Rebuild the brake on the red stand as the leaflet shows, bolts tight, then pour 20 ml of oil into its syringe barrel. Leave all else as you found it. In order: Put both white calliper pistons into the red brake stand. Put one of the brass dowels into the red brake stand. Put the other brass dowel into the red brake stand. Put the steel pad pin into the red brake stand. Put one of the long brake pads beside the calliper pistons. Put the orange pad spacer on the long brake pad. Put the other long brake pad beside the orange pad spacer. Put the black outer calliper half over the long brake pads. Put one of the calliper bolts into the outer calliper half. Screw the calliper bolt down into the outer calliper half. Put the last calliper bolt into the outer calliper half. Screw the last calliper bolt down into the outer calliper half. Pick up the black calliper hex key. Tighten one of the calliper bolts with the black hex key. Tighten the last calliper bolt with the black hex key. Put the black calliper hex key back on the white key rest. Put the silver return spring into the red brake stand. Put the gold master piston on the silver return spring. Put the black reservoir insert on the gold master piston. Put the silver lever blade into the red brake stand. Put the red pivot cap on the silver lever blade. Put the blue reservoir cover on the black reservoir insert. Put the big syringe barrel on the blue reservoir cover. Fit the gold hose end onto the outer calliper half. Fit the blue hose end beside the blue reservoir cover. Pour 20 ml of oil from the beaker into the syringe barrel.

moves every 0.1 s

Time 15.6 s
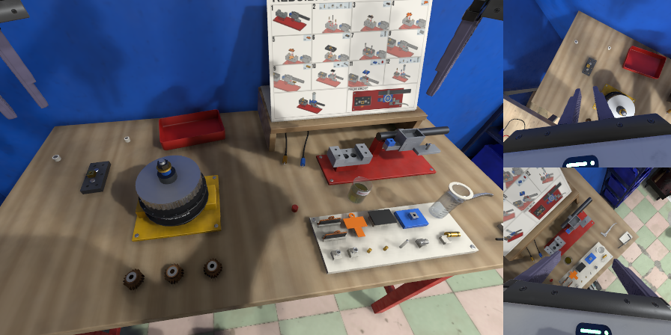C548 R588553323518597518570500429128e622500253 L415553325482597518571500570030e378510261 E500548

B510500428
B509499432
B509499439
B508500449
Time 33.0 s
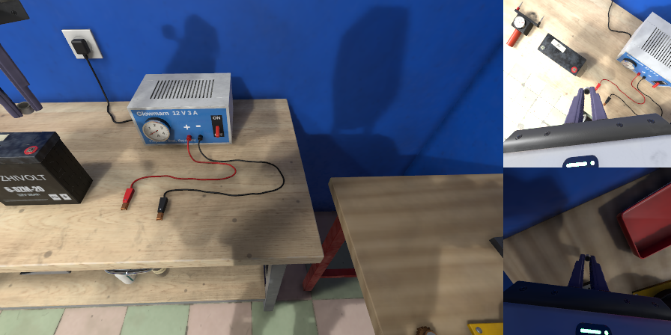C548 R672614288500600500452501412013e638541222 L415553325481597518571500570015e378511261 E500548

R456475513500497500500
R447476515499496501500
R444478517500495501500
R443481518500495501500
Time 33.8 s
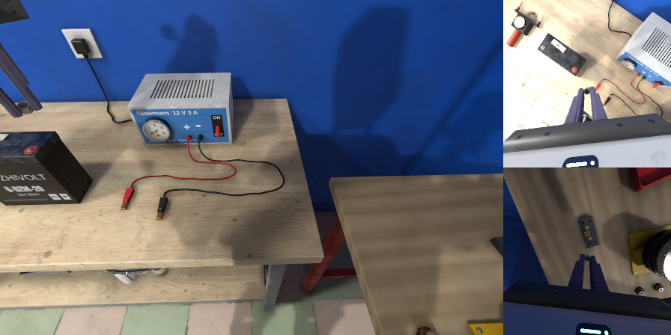C549 R627597302501600500465501406013e638536228 L415553325481597518571500570015e378510261 E500548

R441485518500494502500e494479530
R441486518500494502500e492478535
R442485518500494501500e489477536
R442487517500494501500e485477539
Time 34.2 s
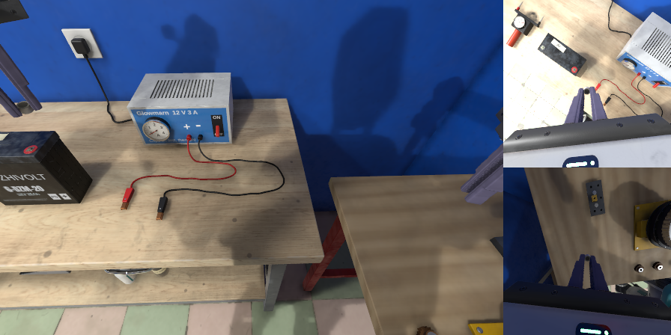C549 R599590311501600499474500403013e635526243 L415553325481597518571500570015e378510261 E500548

R442486518501494501500e482476538
R442487517500494501500
R442487518500494500500
R442488518500495500500
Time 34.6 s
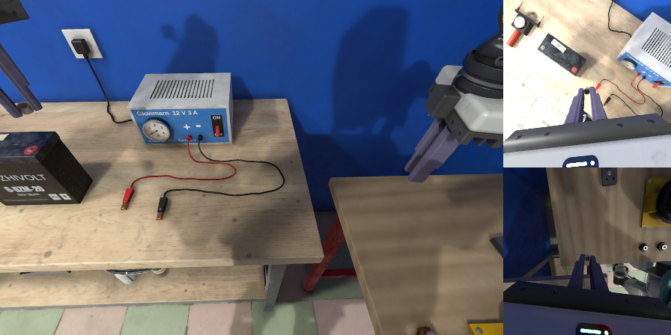C549 R573584319501600499483499401013e625517261 L415553325481597518571500570015e378510261 E500548

R442488518501495501500
R442488518501495501500e463483534
R443488517501496501500e459484532
R451490515e463489526
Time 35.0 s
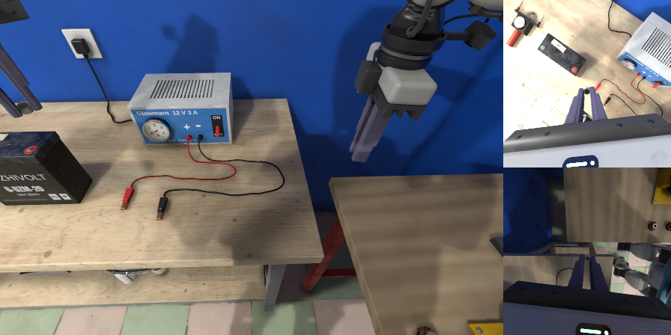C549 R551579325501600500489500401013e608509277 L415553325481597518571500570015e378510261 E500548

R462493512500499501500e470494519
R477495507
R491498503
hold
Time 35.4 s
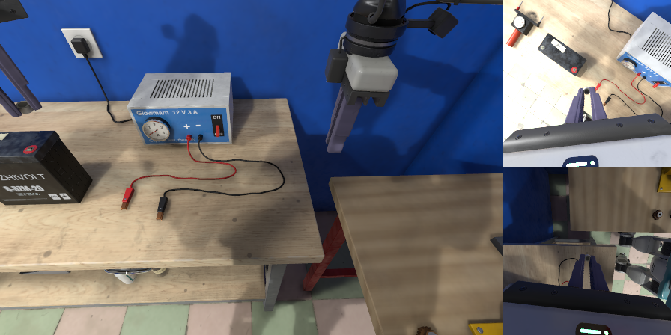C549 R540577329500600500490500401013e599507283 L415553325482597518571500570015e378510261 E500548

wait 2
R500500500
B499500500
B493500499
B481500498
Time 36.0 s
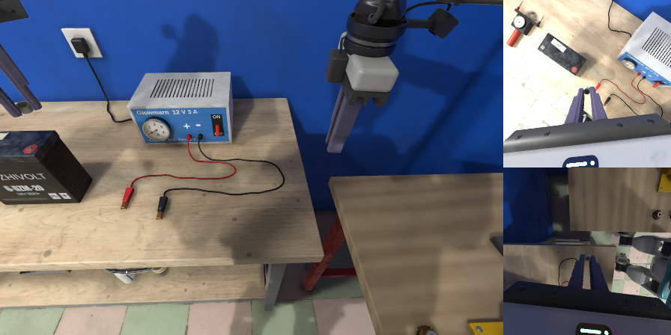C549 R540577329500600499490499401013e599507282 L415553325482597518571500570015e378510260 E500548

B466500496
B454500494
B446500492
B441501491
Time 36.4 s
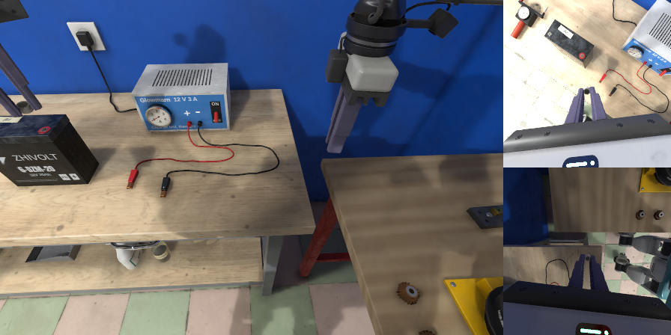C549 R539577329500600500490500401013e599507283 L415553325482597518571500570015e378510261 E500548

B439501491
B441501492
B447500493
B455500494
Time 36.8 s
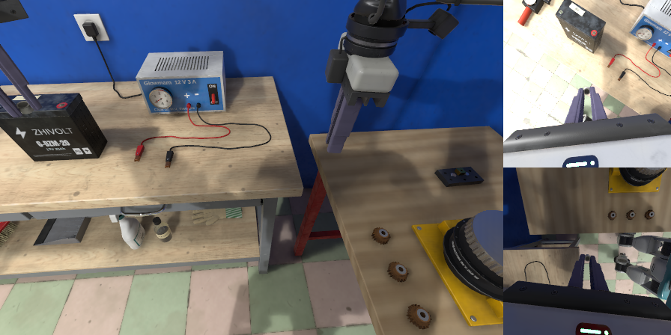C548 R539577329500600500490500401013e599507283 L415553325482596519571500570015e378511261 E500548

B466500495
B479500497
hold
B501500496
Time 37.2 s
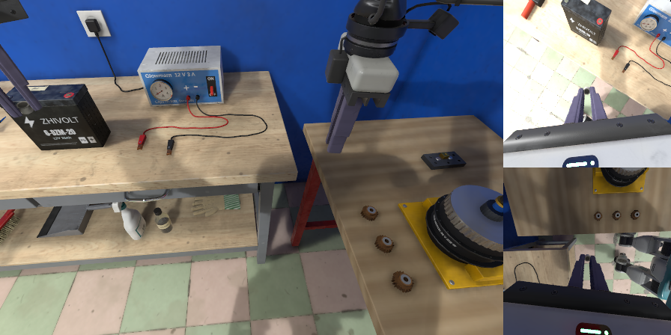C548 R540577329500600500490500401013e599507284 L415553325482596519571500570015e378511261 E500548

B502500491
B501500484
B500500478
L501500500 B500500473
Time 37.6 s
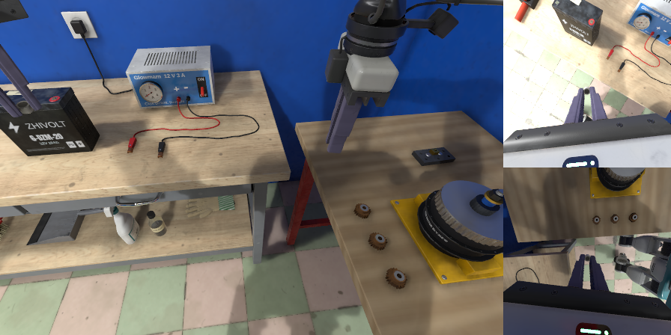C548 R540577329500600500490500401013e600507282 L415553325482597518571500570015e378510262 E500548

B500500467
R501500500 B500500461
B500500455
B501500451
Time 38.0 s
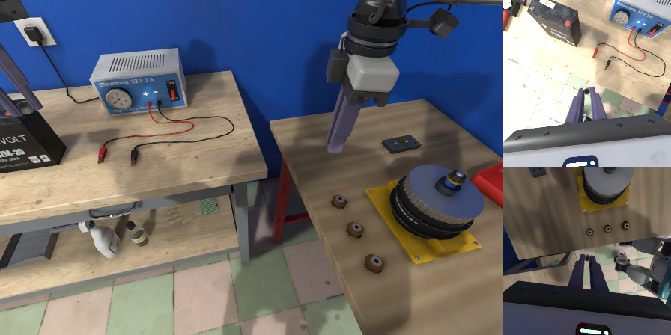C548 R540577329500600500490500401013e599507283 L415553325482597518571500570015e378510261 E500548

L501500501 B502500446
B502500441
R501500500 B501500437
B501500433
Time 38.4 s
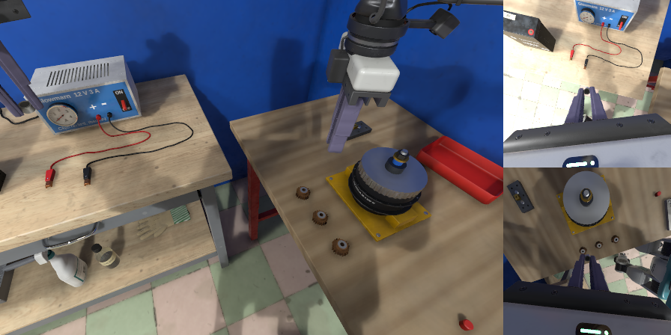C549 R540577329500600500490500401013e599507283 L415553325482597518571500570015e378510261 E500548

B501500429
B502500426
B502500423
B502500421
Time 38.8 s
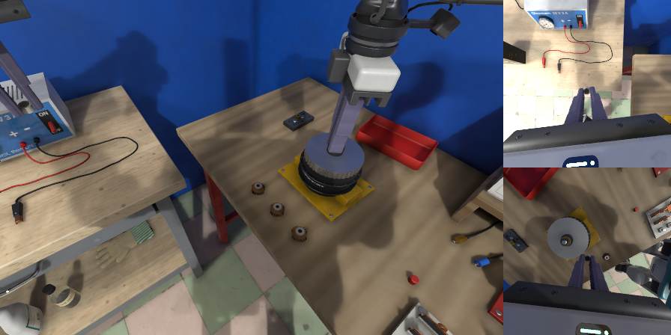C549 R540577329500600500490500401013e602507280 L415553325481597518571500570015e380510265 E500548

B502500419
B502499418
B502499417
R501500499 B502500416
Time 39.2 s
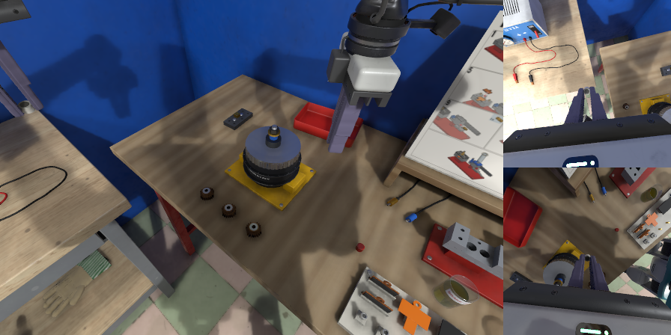C549 R540577329500600500490500401013e602507280 L415553325482597518571500570015e380510265 E500548

B502500415
L500500500 B502500415
B501500417
B501500418
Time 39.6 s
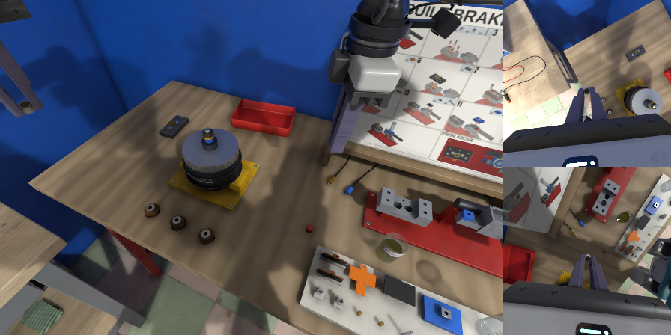C549 R540577329499600500490500401013e600507282 L415553325481597518571500570015e378510261 E500548

B502500419
B502500421
B502500424
B502500427
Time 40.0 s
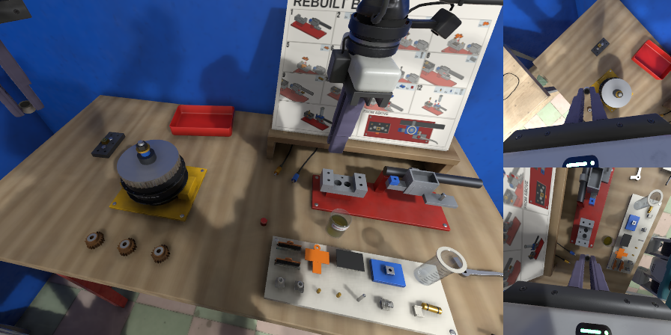C549 R540577329500600500490500401013e600507282 L415553325481597518571500570015e378510261 E500548

R499500500 B502500431
B501500434
B501500438
B501500442
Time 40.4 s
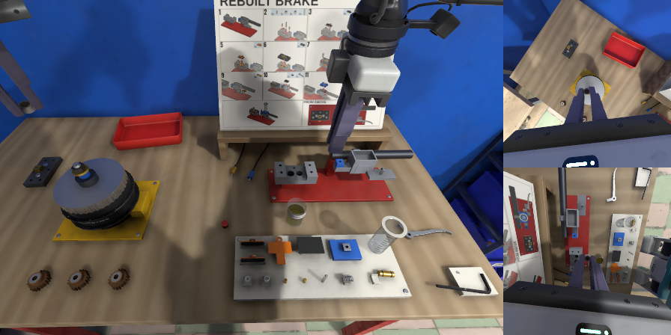C549 R540577329500600500490500401013e599507283 L415553325481597518571500570015e378510261 E500548

B501500447
L499500500 B501500452
B501500457
B501500462
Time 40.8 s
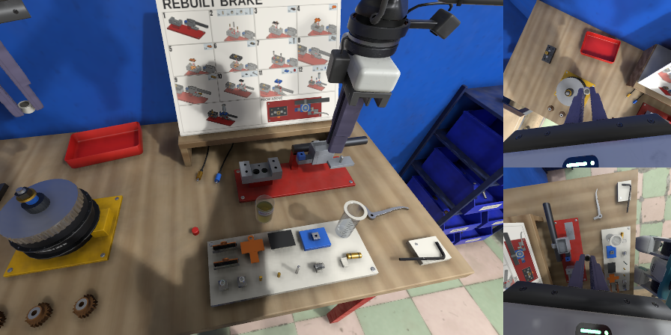C549 R540577329500600500490500401013e601507281 L415553325481597518571500570015e379510263 E500548

B501500468
L499500499 B501500474
R499500500 B501500480
B500500486
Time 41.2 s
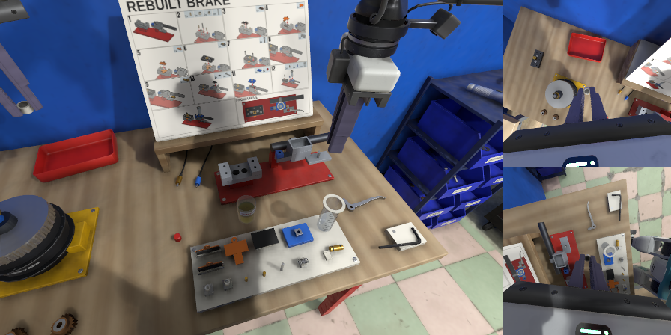C549 R540577329500600500490500401013e600507282 L415553325481597518571500570015e378510262 E500548

R499500501 B500500492
hold
hold
hold
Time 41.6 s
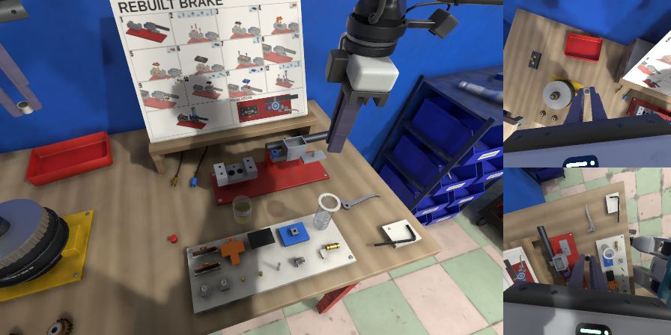C549 R540577329500600500490500401013e599507283 L415553325481597518571500570015e378510261 E500548

hold
R487498503500499500500
R471497507500498500500
R455498511500494500500
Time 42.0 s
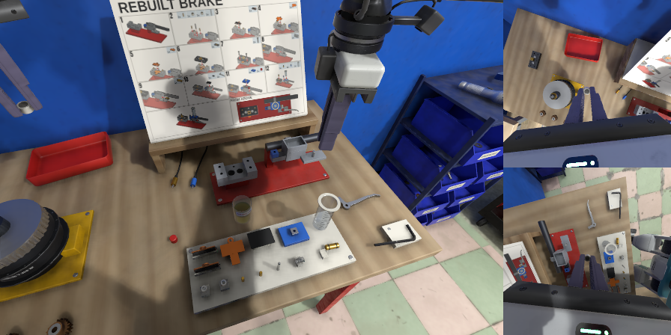C548 R534576331500600499491499400013e594507286 L415553325481597518571500570015e378510261 E500548

R445500514501489500500
R440508515501487500500
R440516515501487500500
R446529513501487501500e447518514
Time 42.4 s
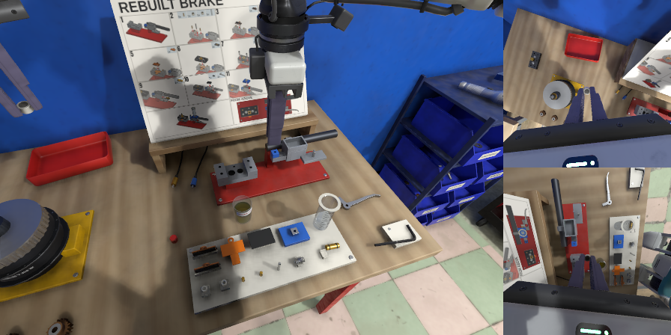C548 R509580337501600499509499400013e570511295 L415553325481597518571500570015e378510261 E500548

R454540511501487501500e455524510
R468547509501488501500e468526507
R481547506501491501500e482526505
R492536503501495501500
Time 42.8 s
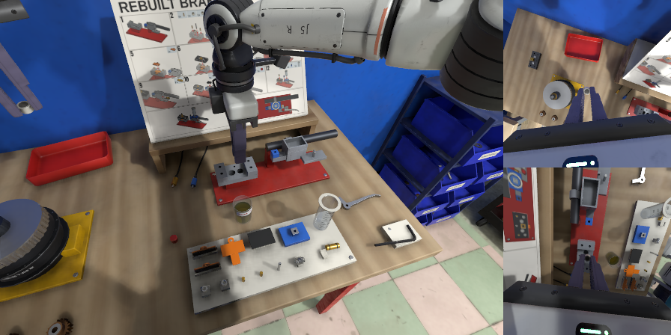C549 R494596340500600499525499403013e555521298 L415553325482597518571500570015e378510261 E500548

R498523501501498500500
R500510501
R500503500
hold
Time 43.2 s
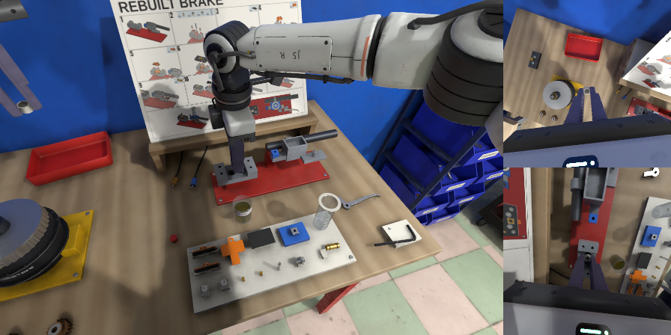C549 R493605341500600500528500404013e554525299 L415553325482597518571500570015e378510261 E500548

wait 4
R501500500
hold
hold
hold
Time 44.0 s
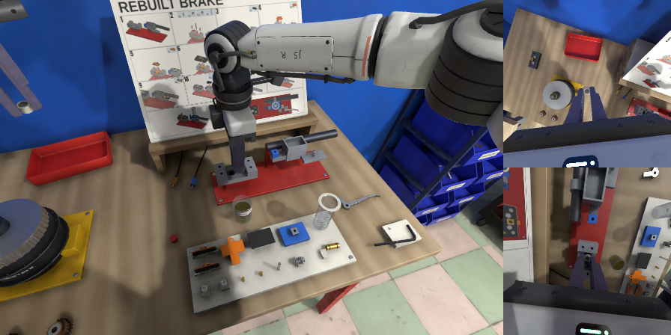C549 R493604341500600500528500404013e554525299 L415553325482597518571500570015e378510261 E500548

R500502500
R500504500
R501506500
R501507500
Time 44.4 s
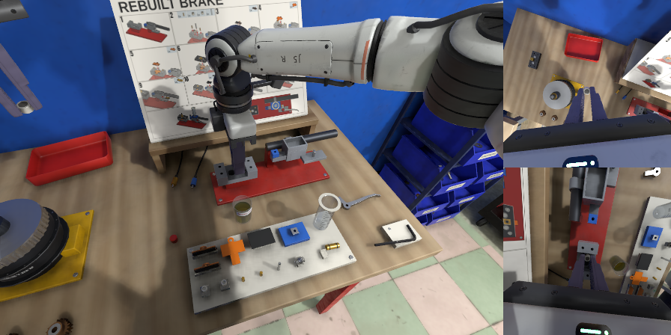C549 R493606341500600500528500404013e554525299 L415553325482597518571500570015e378510261 E500548

R500507500
R500506500
hold
hold
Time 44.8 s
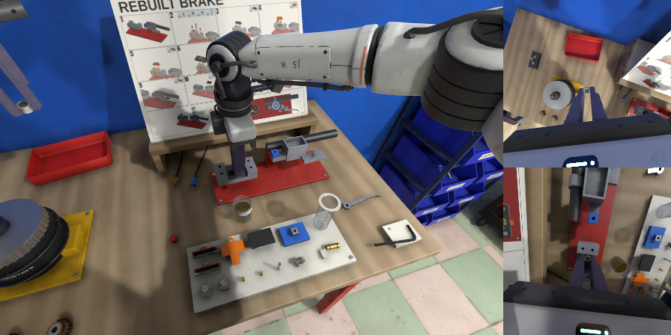C549 R493608341500600500528500404013e554526299 L415553325482597518571500570015e378510261 E500548

R500502500499500500510
R500502500499500500509
hold
hold
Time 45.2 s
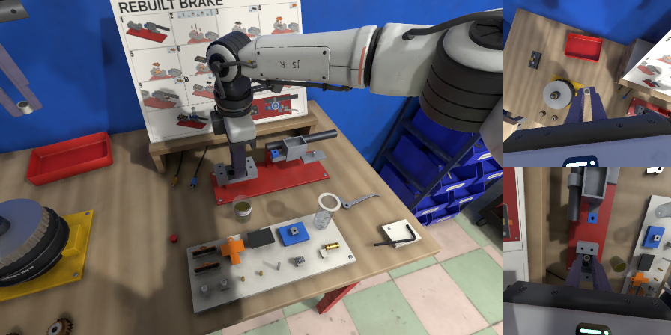C548 R493608341500600499528500404021e554527299 L415553325482597519571500570015e378510261 E500548

R500501501
R500498501
R500495501
R500495501
hold
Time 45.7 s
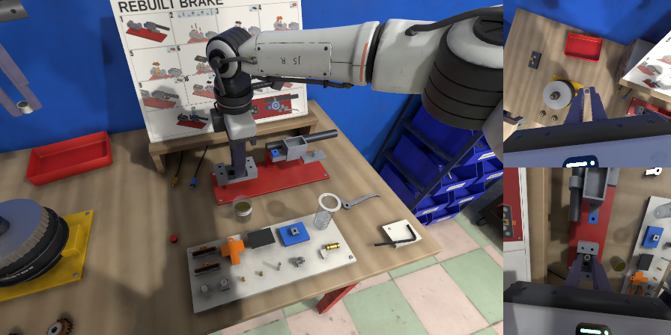C549 R493607341500600500528500404022e554526299 L415553325482597518571500570015e378510261 E500548

hold
hold
R500500500500500500478
hold
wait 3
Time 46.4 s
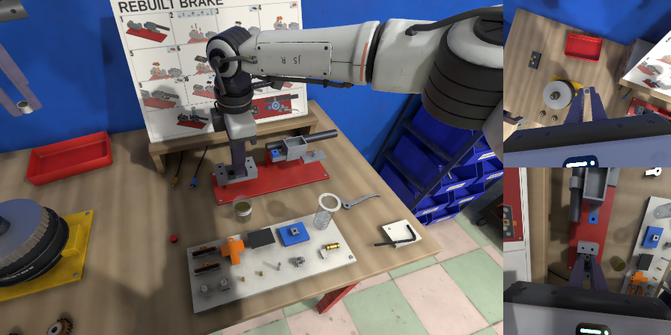C549 R493607341500600499528500404003e554526299 L415553325482597518571500570015e378510261 E500548

hold
R500502500
R500505500
R500507500
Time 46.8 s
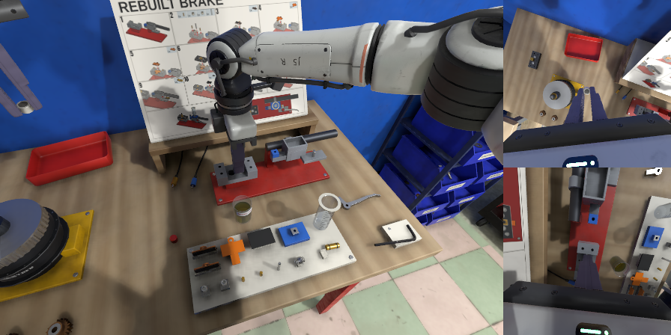C548 R493607341500600499528500404000e554526299 L415553325482597518571500570015e378510261 E500548

R500508500
R500511500
R500514499
R500517499
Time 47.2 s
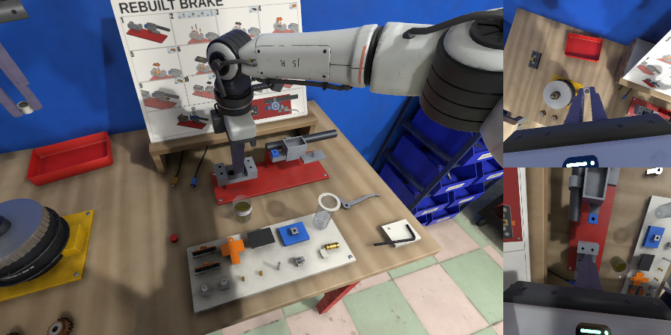C548 R493607341500600500527500404000e554527300 L415553325482596519571500570015e378511261 E500548

R500519499
R500520499
R500522499
hold
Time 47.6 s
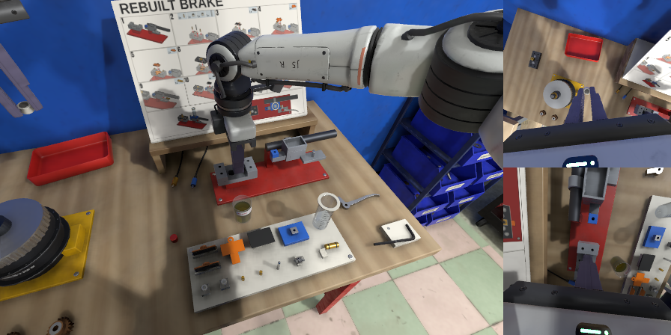C548 R493608342500600501527501404000e554527300 L415553325481596519571500570015e378511262 E500548

R500523499499499500500
hold
hold
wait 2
R500503501
